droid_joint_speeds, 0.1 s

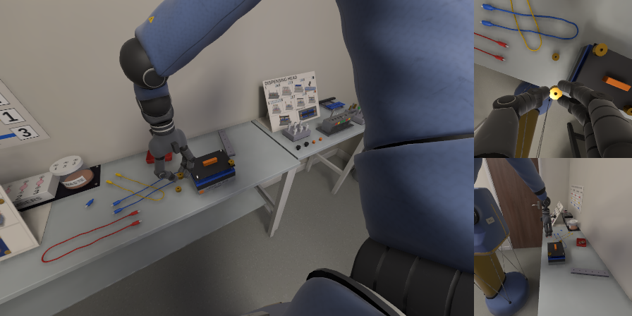R joints 134 17 -126 124 -50 24 -102, 591 -12 154, -1 0 -100, 41 -91 0, 12, tips 0 -17 176, 15 18 178, -15 19 178. Torso joints 619. Base. Camera 133 -37 593, 69 -29 -66, -39 -92 0

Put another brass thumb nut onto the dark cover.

[-0.06, 0.30, 0.04, 0.10, -0.28, -0.13, -1.47, 1.00, 0.000, 0.000, 0.000, 0.000, 0.000, 0.000, 0.000, 0.000, 0.000, -0.003, 0.000, 0.000, 0.00]
